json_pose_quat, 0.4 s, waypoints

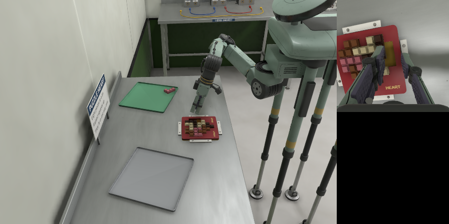R 568 57 925, 30 6 -95, -16 -98 -11, 29. Base. Camera 621 1197 1712, 6 -81 -58, -100 -4 -5
{"arm": {"position": [0.568, 0.057, 0.925], "rotation": [0.042, -0.984, 0.090, -0.149], "gripper": 0.029}, "base": [0.000, 0.000, 0.000]}

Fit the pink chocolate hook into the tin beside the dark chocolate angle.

{"arm": {"position": [0.656, -0.088, 0.936], "rotation": [0.012, -0.949, 0.246, -0.199]}}
